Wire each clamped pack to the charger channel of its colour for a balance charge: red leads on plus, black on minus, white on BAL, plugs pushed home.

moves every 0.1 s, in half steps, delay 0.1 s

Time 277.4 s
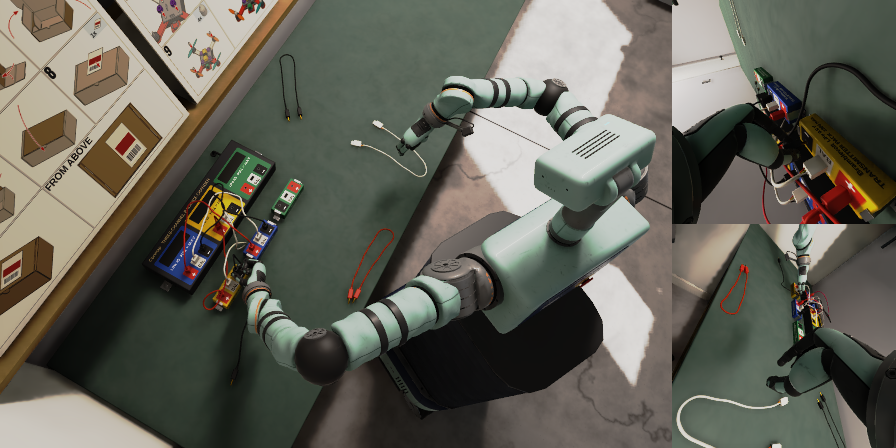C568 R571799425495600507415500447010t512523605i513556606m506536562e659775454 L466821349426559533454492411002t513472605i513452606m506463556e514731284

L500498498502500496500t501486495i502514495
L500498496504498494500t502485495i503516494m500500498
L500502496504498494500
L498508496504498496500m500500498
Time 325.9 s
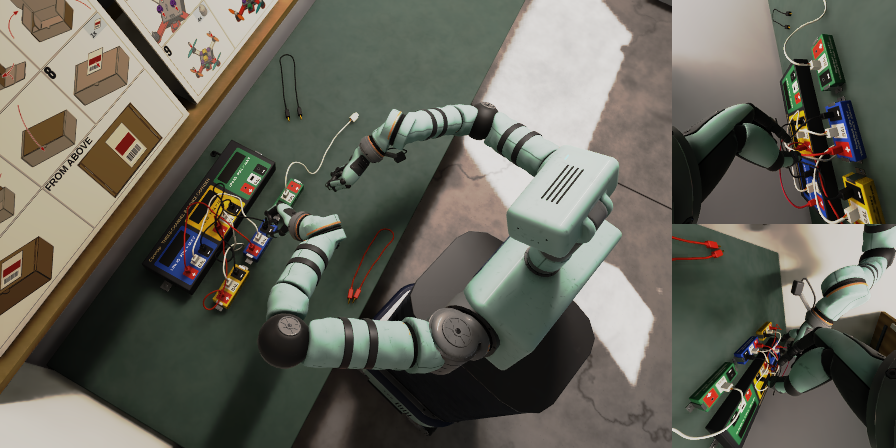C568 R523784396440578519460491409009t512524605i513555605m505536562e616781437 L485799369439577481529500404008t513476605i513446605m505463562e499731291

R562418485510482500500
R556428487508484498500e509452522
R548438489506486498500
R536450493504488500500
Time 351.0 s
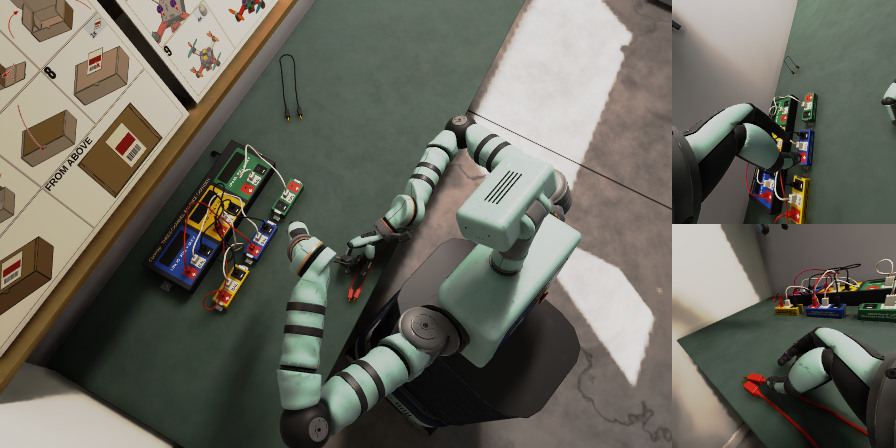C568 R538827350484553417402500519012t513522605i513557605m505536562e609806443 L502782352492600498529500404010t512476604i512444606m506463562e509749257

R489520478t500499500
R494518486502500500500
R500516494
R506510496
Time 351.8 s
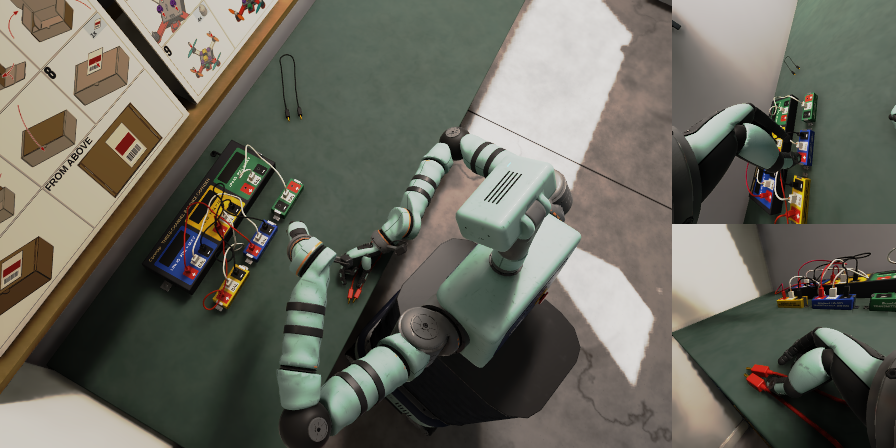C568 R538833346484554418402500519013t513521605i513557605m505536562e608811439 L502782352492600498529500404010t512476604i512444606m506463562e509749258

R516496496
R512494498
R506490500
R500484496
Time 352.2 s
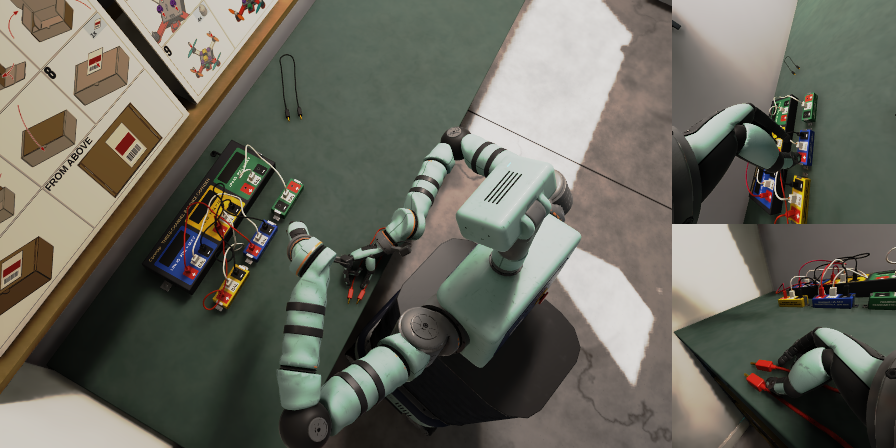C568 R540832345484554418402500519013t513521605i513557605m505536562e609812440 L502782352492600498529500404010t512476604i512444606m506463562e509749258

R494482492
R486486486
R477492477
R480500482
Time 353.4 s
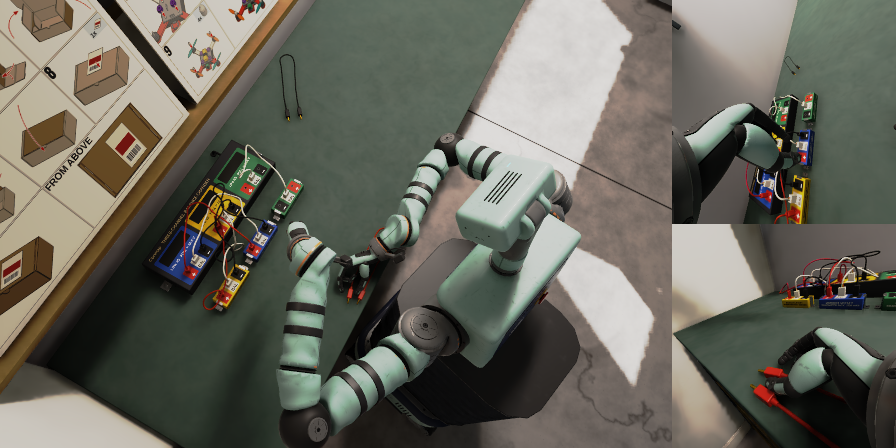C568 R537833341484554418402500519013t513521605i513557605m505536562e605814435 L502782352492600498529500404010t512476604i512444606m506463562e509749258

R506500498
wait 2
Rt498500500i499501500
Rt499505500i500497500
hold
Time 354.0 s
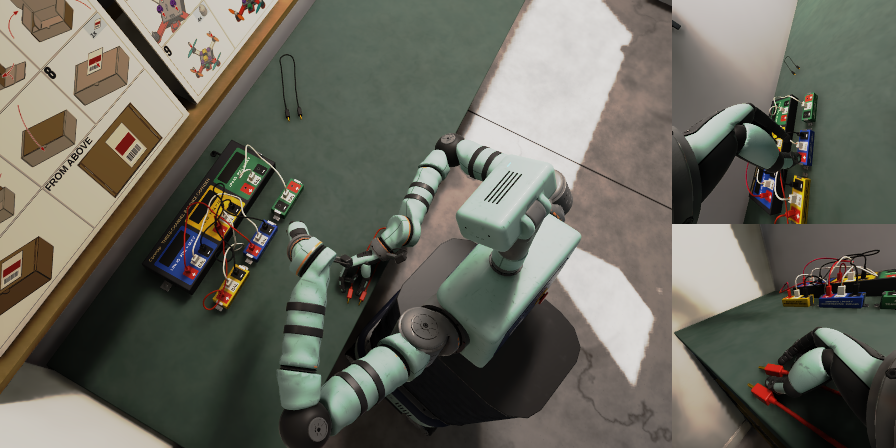C568 R537833341484554418402500519012t514522605i513557605m505536562e606814435 L502782352492600498529500404010t512476604i512444606m506463562e509749258

Rt499505500
R502498500t499505500i500496500
Rt499505500
Rt499505500i500496500
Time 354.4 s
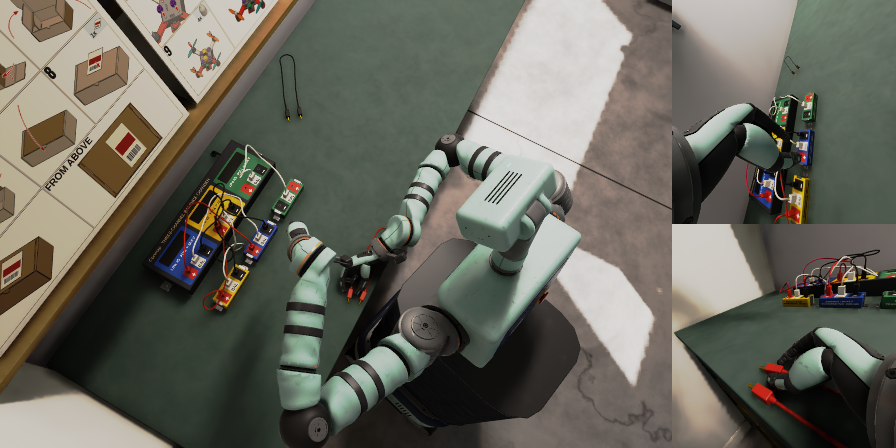C568 R537833341484554418402500519004t514528605i513554605m505536562e606814435 L502782352492600498529500404010t512476604i512444606m506463562e509749258

Rt499505500i500496500
Rt498506499i500495500
Rt499505498i500496499
Rt499511496i501490496m500500498
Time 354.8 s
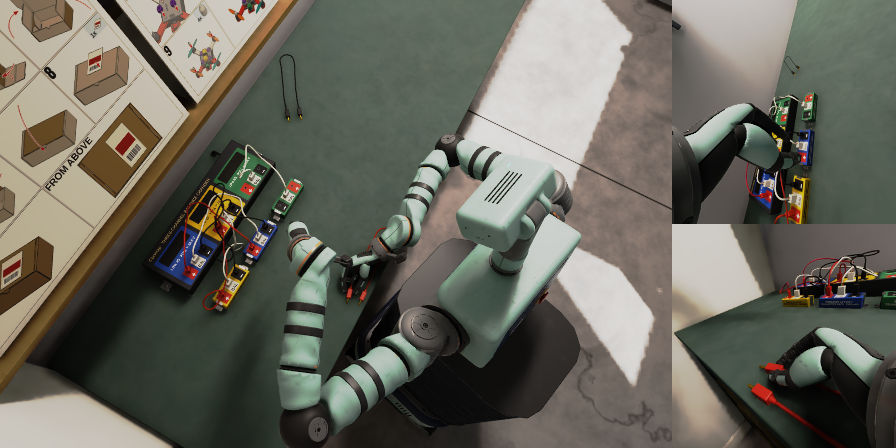C568 R537833341484554418402500519001t514531605i513552606m505536562e606814435 L502782352492600498529500404010t512476604i512444606m506463562e509749258

Rt501516493i503484493m500500497
Rt501517493i503483493
Rm500500497
Rt500512496i501488496m500500497
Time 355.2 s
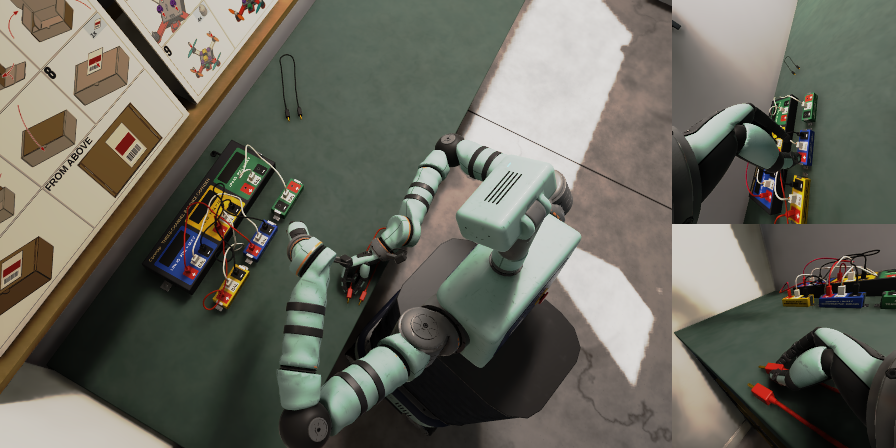C568 R537833341484554418402500519000t514532604i514551605m505536559e606814435 L502782352492600498529500404010t512476604i512444606m506463562e509749258

Rt499507498i500493498
Rm500500497
Rt500509497i501491497
R502486500t500511496i501489496m500500497e492484504
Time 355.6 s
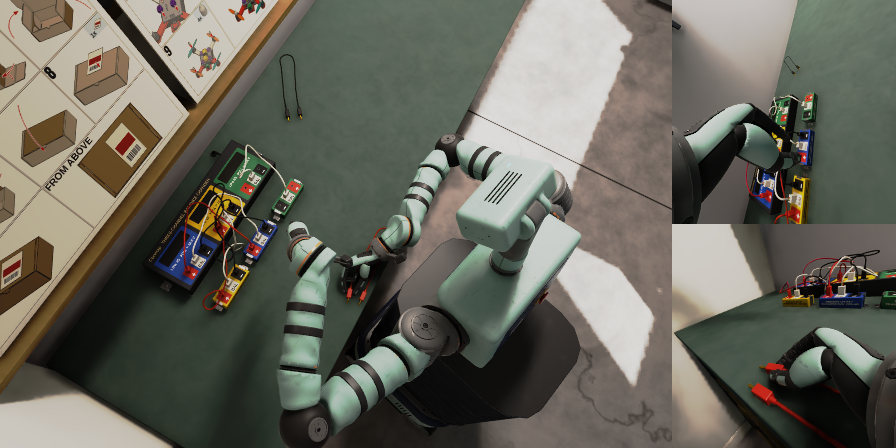C568 R537833341484554418402500519000t514531605i513551605m505537556e606814435 L502782352492600498529500404010t512476604i512444606m506463562e509749258

R502466500t501513495i502487495
R500446504504496498500t500508498i501493498m500501498
R498434508512490498500
R494434514520484498500
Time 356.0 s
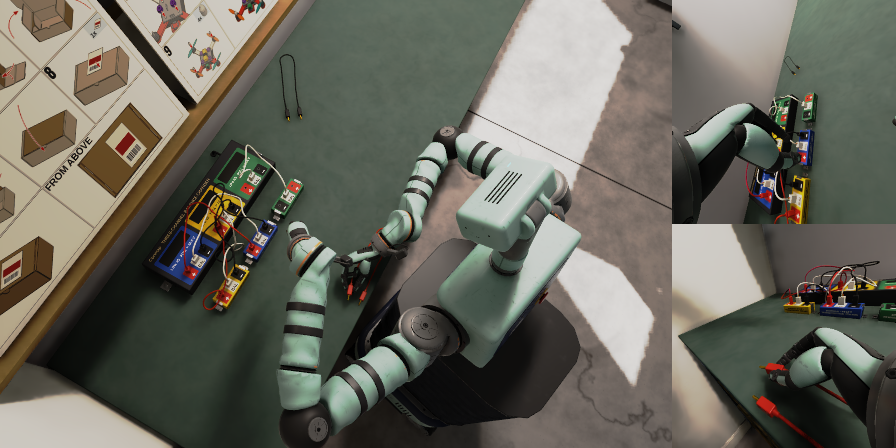C568 R537823342488558419401500515000t513531605i513551605m506537553e600802438 L502782352492600498529500404010t512476604i512444606m506463562e509749258

R489442522526480497500i501492498
R487452526528478497500t501508497
R487460528528476499500i502491497
R487468534528476501500t501508497
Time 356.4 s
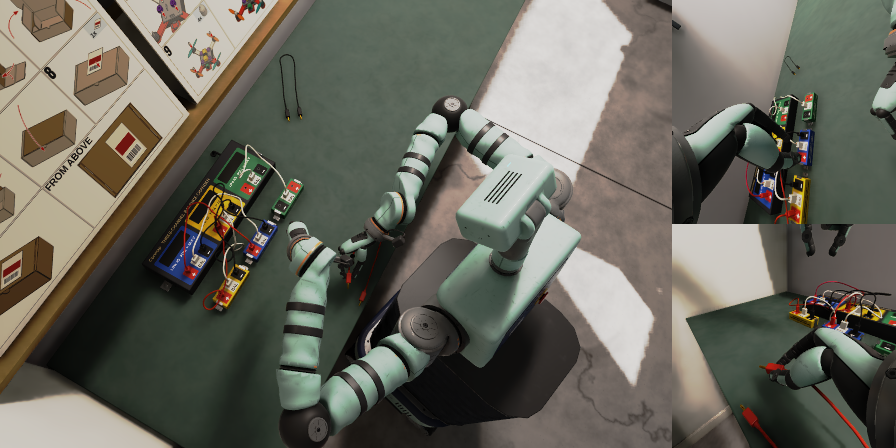C568 R534813347501574432400500499000t514532605i513552605m506537553e595772440 L502782352492600498529500404010t512476604i512444606m506463562e509749257

R485474536528478503500t501510496i502489496
R483478538528478503500t501509497i501492497
R481480540530478505500
R483484540530478507500
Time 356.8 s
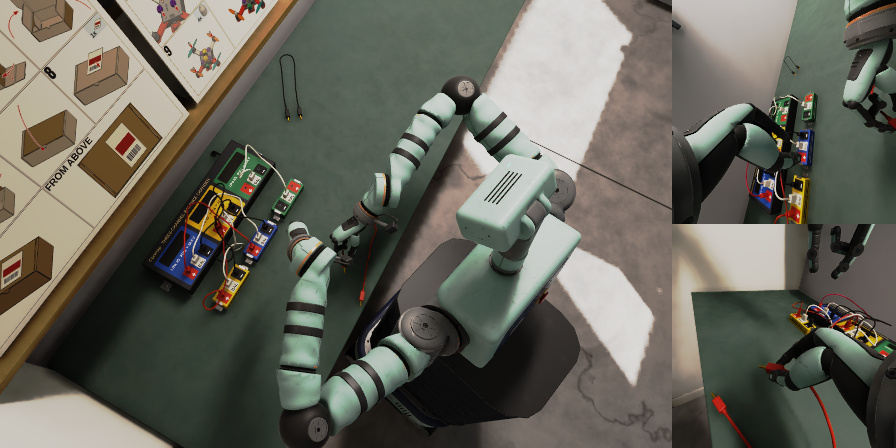C568 R529809357509587451402500482000t514531604i513551605m506537553e595753438 L502782352492600498529500404010t512476604i512444606m506463562e509749258

R483488542528476507500t501508498i501492498
R481490544528476507500
R481490544528478509500t501509497
R481492544528478511500t500510496i501489496
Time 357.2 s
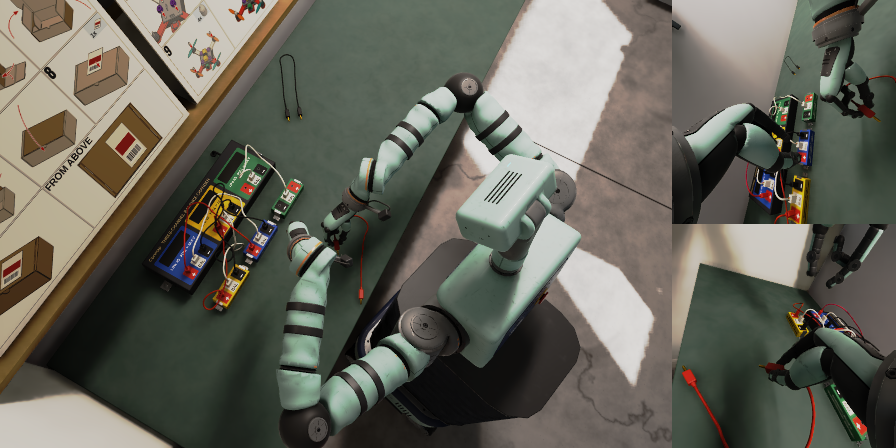C568 R525807366511595469406500467000t514531605i513551605m506537553e595752437 L502782352492600498529500404010t512476604i512444606m506463562e509749258

R481492546526476513500t501512496i502488496
R479494548526476513500t501513495i502486495
R477496547526478515500t501515494i502485494
R479498546526478515500t501517493i503483493
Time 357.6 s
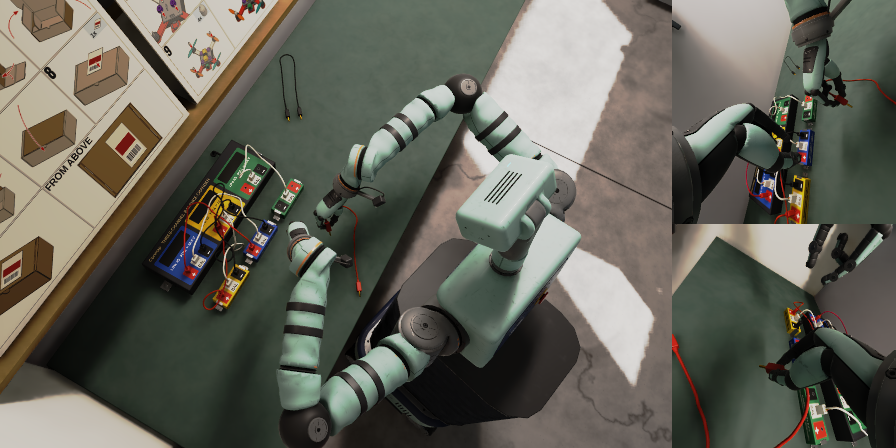C568 R519807378504600493414500448000t514532604i513551605m506537553e595755438 L502782352492600498529500404010t512476604i512444606m506463562e509749257

R479496548524478517500
R477496547524478519500
R477500547524478519500
R477502547522478519500
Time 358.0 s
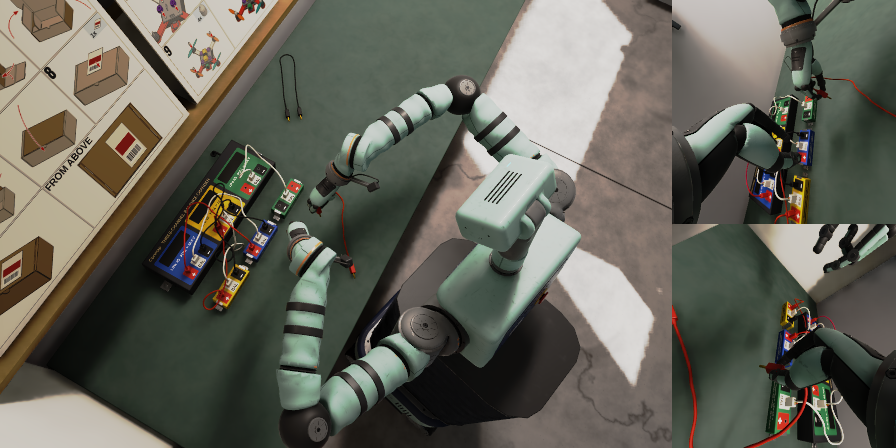C568 R513807389491599511425500434000t514532604i513551605m506537553e595758439 L502782352492600498529500404010t512476604i512444606m506463562e509749257

R477502545520478520500
R475504545519478522500e504522508
R475504545519478522500
R475506543519478522500
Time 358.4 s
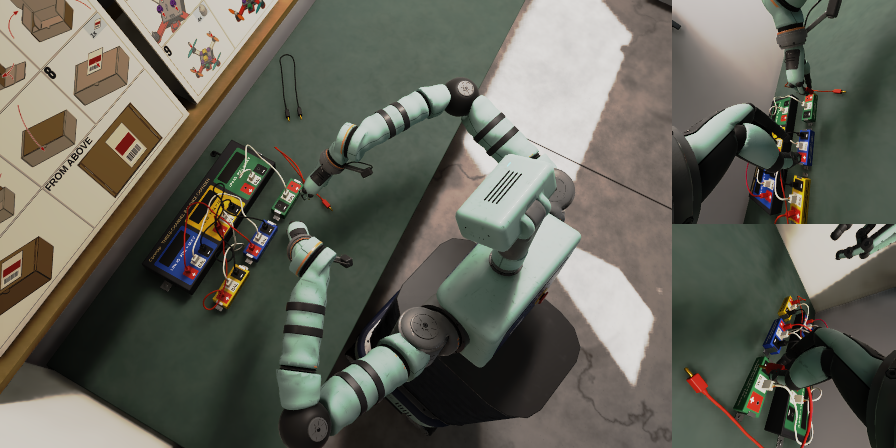C568 R506808400473594522438500422000t514532604i513551605m506537553e597763441 L502782352492600498529500404010t512476604i512444606m506463562e509749257

R477510541517478522500
R479514536515480522500
R481516530512482520500
R486518520508488514500
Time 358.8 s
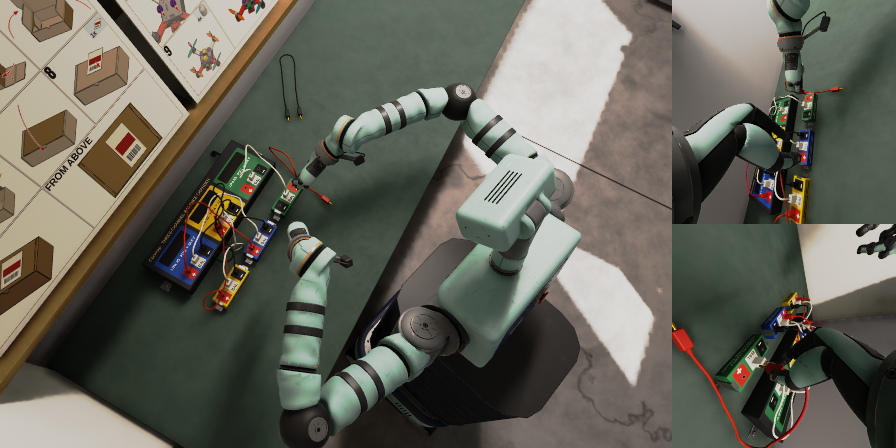C568 R500811408454585526451500413000t514532604i513551605m506537553e598771443 L502782352492600498529500404010t512476604i512444606m506463562e509749257

R490524514504494508500t501515494i502485494
R496520508t501513495i502487495
R500510502t500508498i501492498
Rt500507498
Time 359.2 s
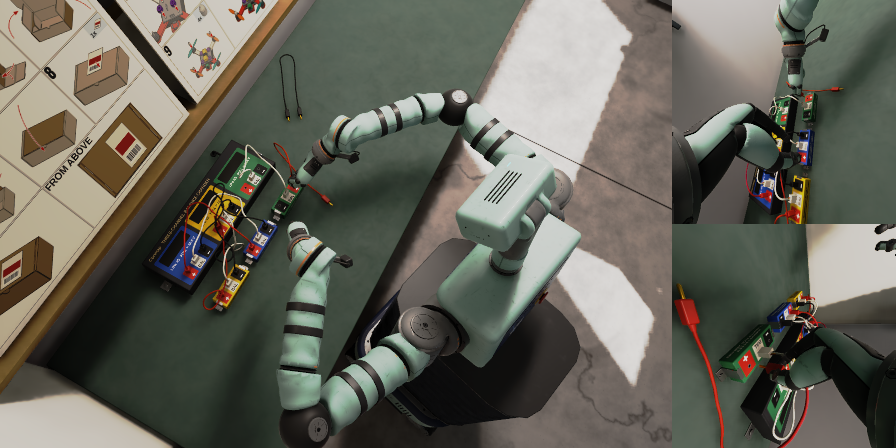C568 R498816410451583526453500412000t514532604i513551605m506537553e598776443 L502782352492600498529500404010t512476604i512444606m506463562e509749257

Ri501492498
R504498500
hold
hold
R504496500502500500500
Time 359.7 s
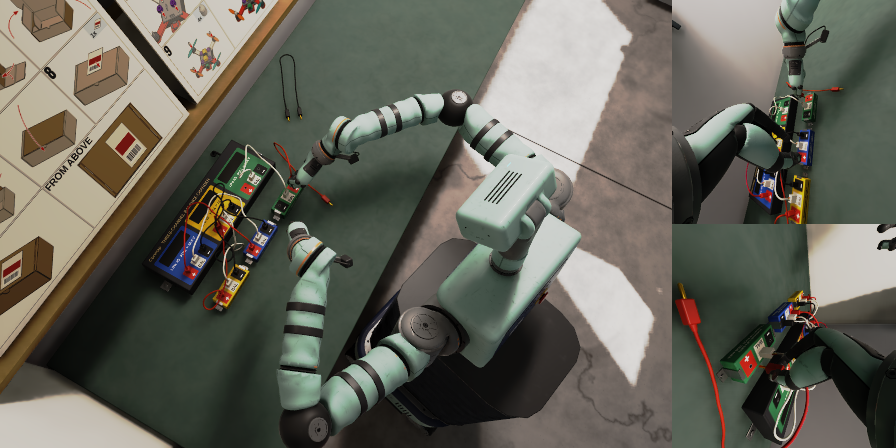C568 R498816410451583526453500412000t514531605i513551605m506537553e598776443 L502782352492600498529500404010t512476604i512444606m506463562e509749257

R506502500504500500500
R506510500506500500500
R506512500
R504508500502500500500
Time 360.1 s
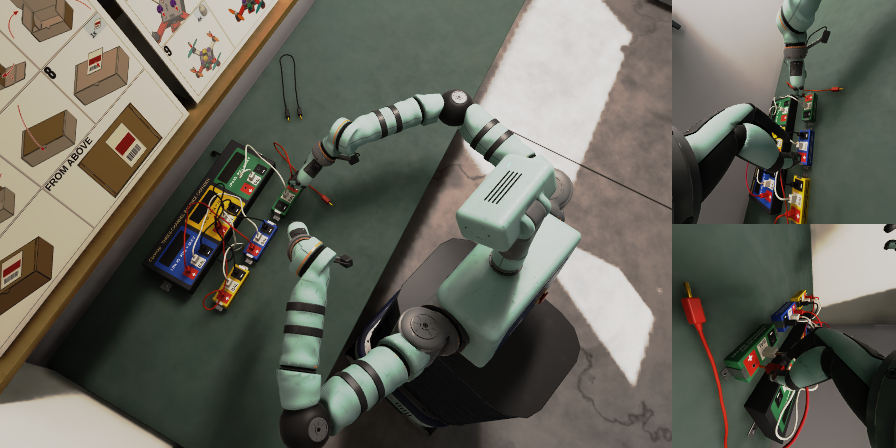C568 R498818411451582529453503412000t514531605i513551605m506537553e598776443 L502782352492600498529500404010t512476604i512444606m506463562e509749257

R504506500
R504506500
R504504500
R504504500
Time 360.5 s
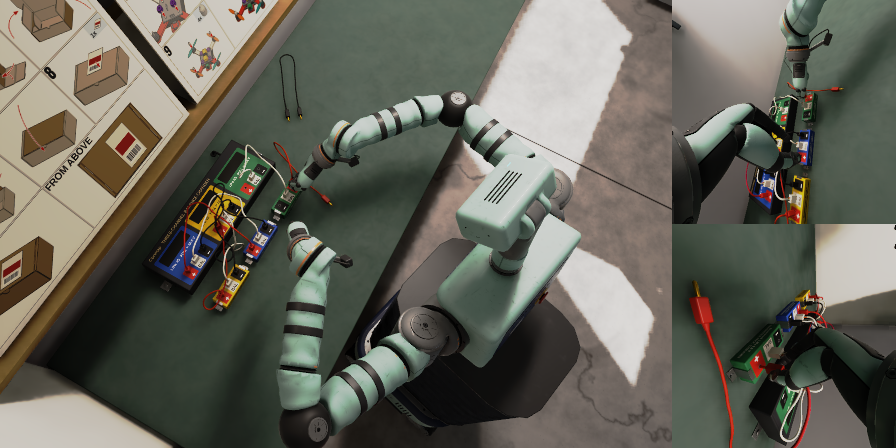C568 R498820411451582529453503412000t514531605i513551605m506537553e598777443 L502782352492600498529500404010t512476604i512444606m506463562e509749257

hold
R502500500
Rt501509497i501490497
Rt502511496i502488496
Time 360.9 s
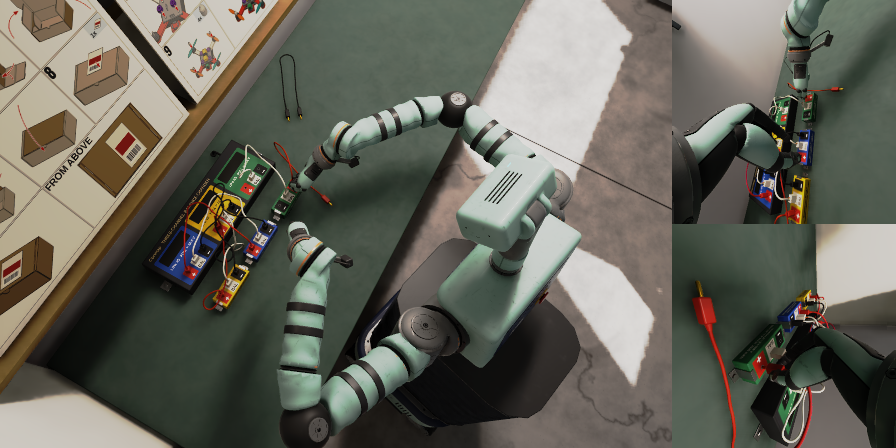C568 R498821411451582529453503412000t513531605i513551605m506537553e598778443 L502782352492600498529500404010t512476604i512444606m506463562e509749257

Rt502513495i503486495
R504498500500500498500t502514495i503485494
Rt502515494i503484493
R502502500500502500500i502484494
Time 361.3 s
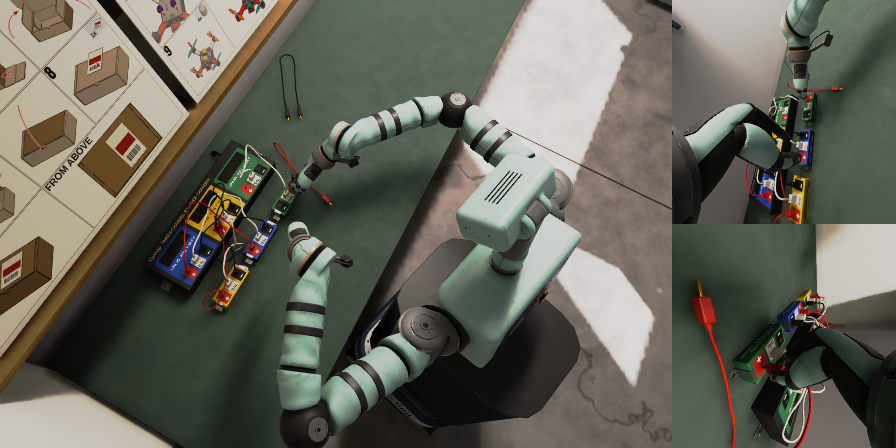C568 R498821411451582529453503412000t514532604i514551605m506537553e598777443 L502782352492600498529500404010t512476604i512444606m506463562e509749257

R502508502498504500500t501514494i501485494
R504510504496506500500
R504510504496506502500
R504512502498506504500
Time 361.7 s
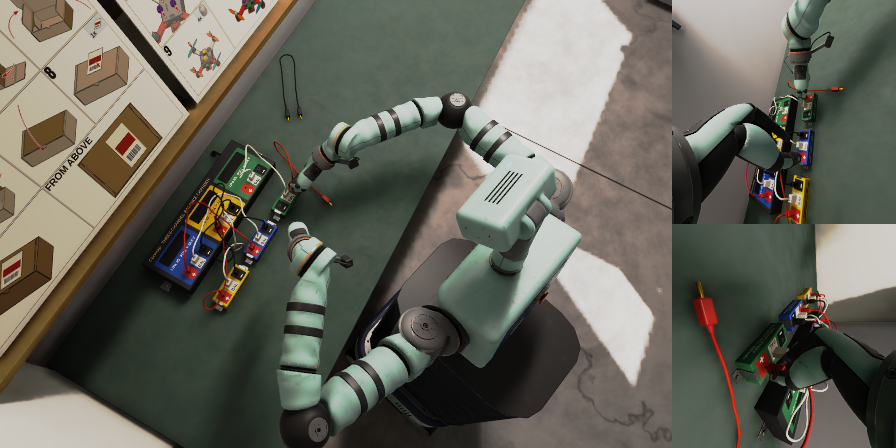C568 R498822411452583529450502413000t513532604i513551605m506537553e598779443 L502782352492600498529500404010t512476604i512444606m506463562e509749257

R504514504498506502500
R504516506496506502500t503513495i502486495
R504516506496506502500
R504512506498504500500
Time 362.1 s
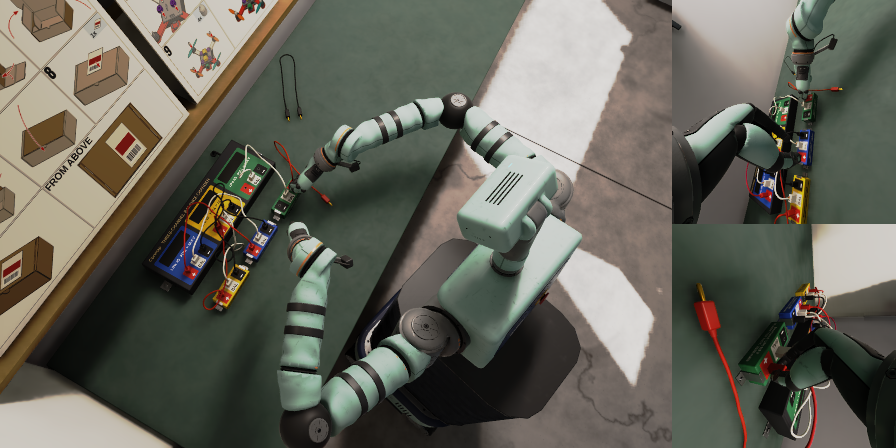C568 R499824411451582529446498416000t512533603i513552605m506537553e599780444 L502782351492600498529500404010t512476604i512444606m506463562e509749258

hold
Rt505511497
hold
Rt504508497i502488496
R502504502t501503499i500496499
R502500500500500500500t500499500i500501500
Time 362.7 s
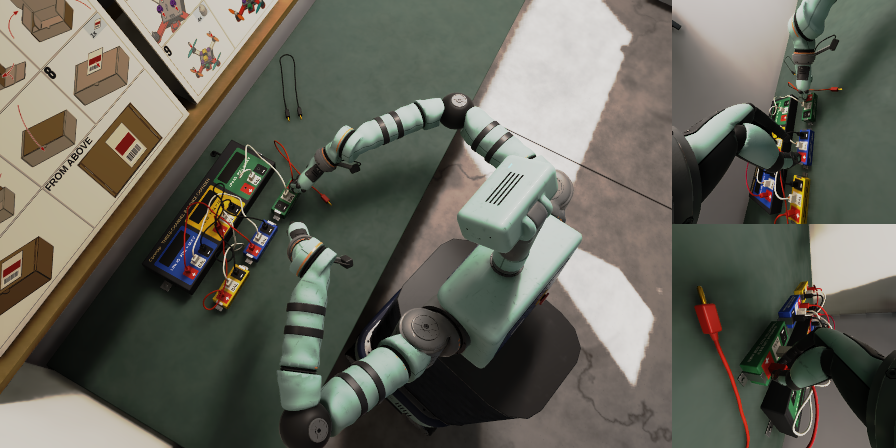C568 R499824411451583529446497416000t512534604i513553605m506537553e599780444 L502782351492600498529500404010t512476604i512444606m506463562e508749258

R502498498t500498500
R504496498t500498500i500501500
R508488496
R512478492e504482504
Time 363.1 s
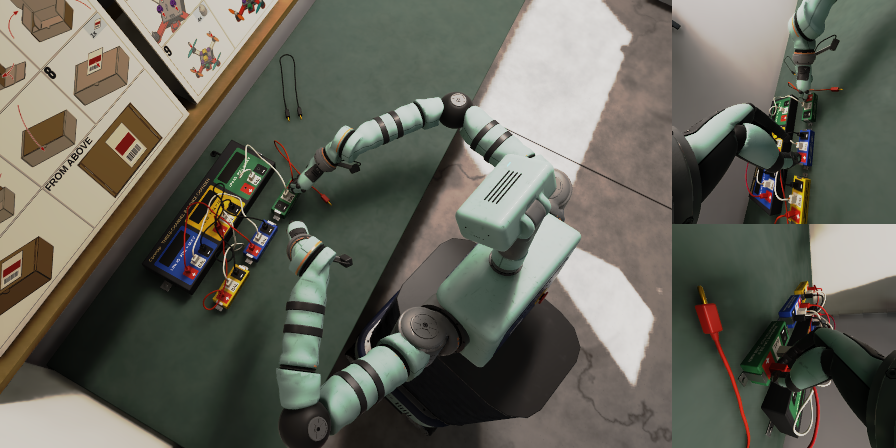C568 R499824411452583529446497416002t511531604i513555605m506537553e600779444 L502782352492600498529500404010t512476604i512444606m506463562e509749257

R518468490
R520460490i500499500
R520452488t501496500i500498500m500499503
R520448488t501495501
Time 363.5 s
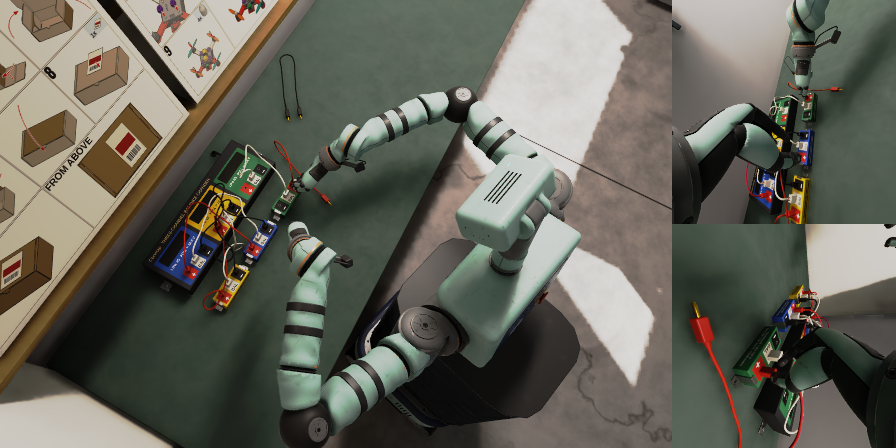C568 R502817409451582529446497416003t511531604i513555605m506537553e602773446 L502782352492600498529500404010t512476604i512444606m506463562e509749257

R514466492i500499500m500499506
Rt500497501m500500504
Rt500498500
Rm500500502
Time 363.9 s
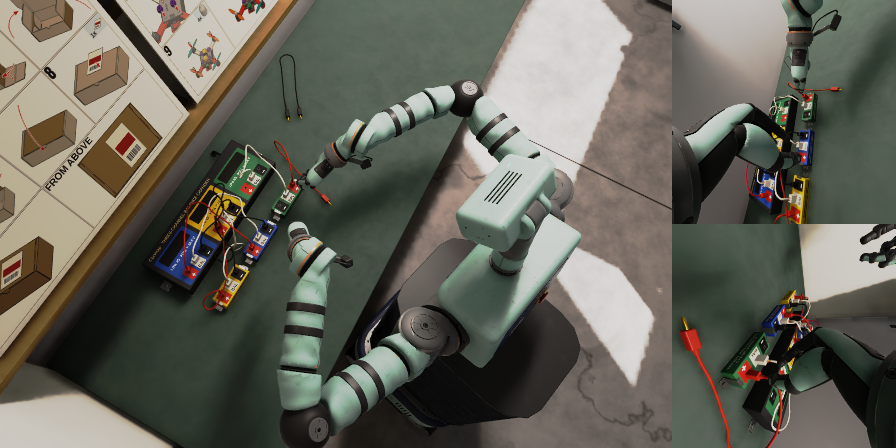C568 R504811408451583529446497416006t512526605i513554605m506536558e602771447 L502782352492600498529500404010t512476604i512444606m506463562e509749257

hold
Rm500500502
R508488498498502496500m500500502
R516472498494504490500
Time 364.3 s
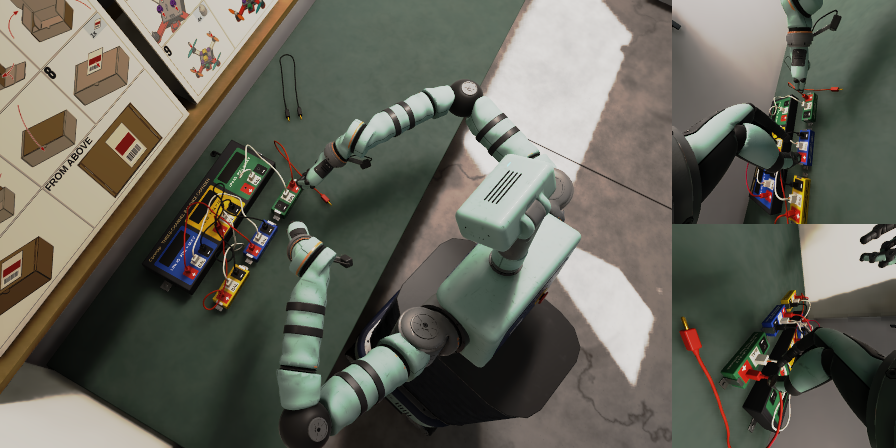C568 R505811408453583529445497417007t512525604i513554605m506536561e602770447 L502782352492600498529500404010t512476604i512444606m506463562e509749257

R526458501490506486500
R532448499486508482500m500501501
R536440499483508478500
R538438499483510476500
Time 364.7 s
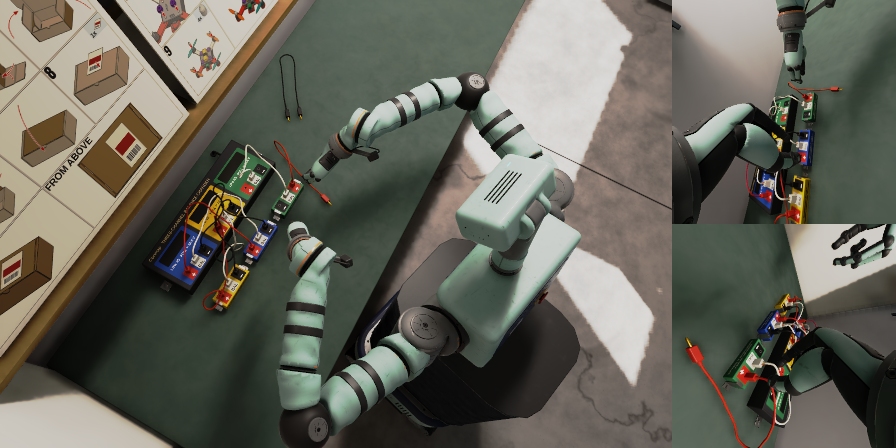C568 R511800407466592522440497420007t512525604i513554605m506537562e605762447 L502782352492600498529500404010t512476604i512444606m506463562e509749257

R536438501483510476500
R536440501483510478500
R534446501484508480500
R528454501488506482500
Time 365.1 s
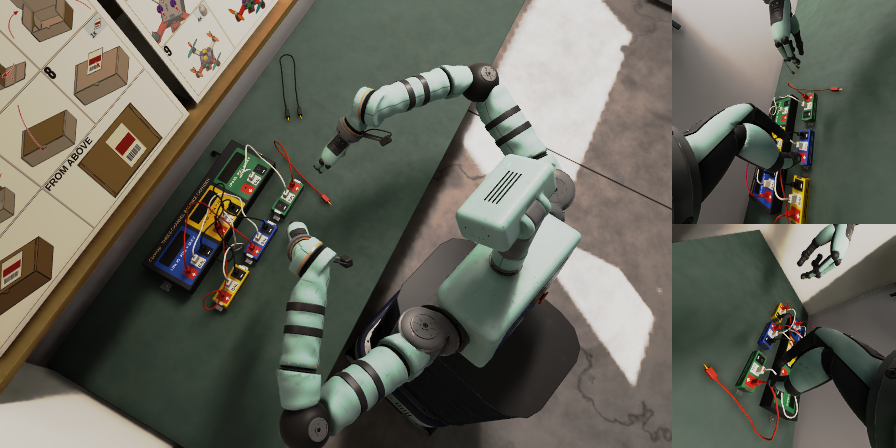C568 R519788407484598512434498425007t512525604i513554605m506537562e607753447 L502782352492600498529500404010t512476604i512444606m506463562e509749257

R524462501490506484500
R520470500492506488500
R514480500494502494500
R506490498498500498500
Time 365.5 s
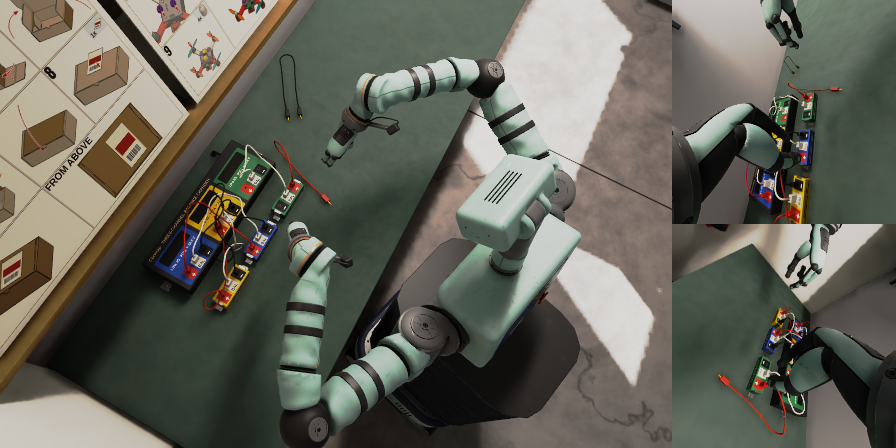C568 R523782407493600506431500427007t512525604i513554605m506537562e608750447 L502782352492600498529500404010t512476604i512444606m506463562e509749257

hold
hold
R504496500
L504494504500504502500
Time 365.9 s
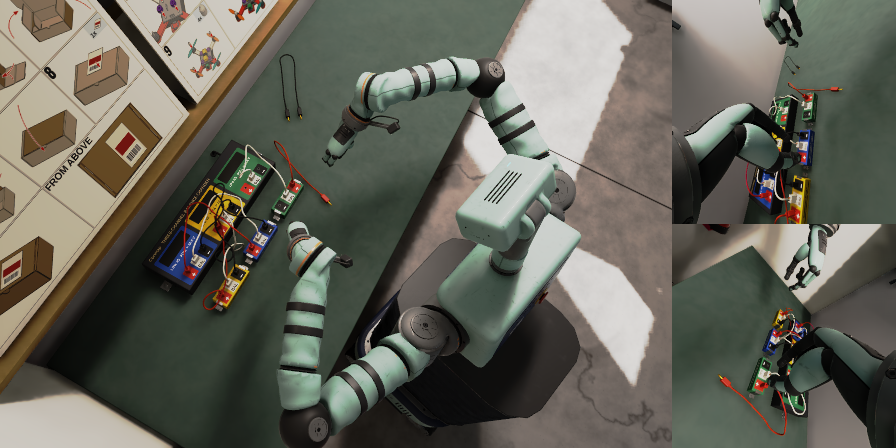C568 R523782407494600506431500427007t512525604i513554605m506537562e608749446 L502782352492600498529500404010t512476604i512444606m506463562e509749257

L504488514502512506500
L505484522504520512500
L505480528504526516500
L507478532504528518500
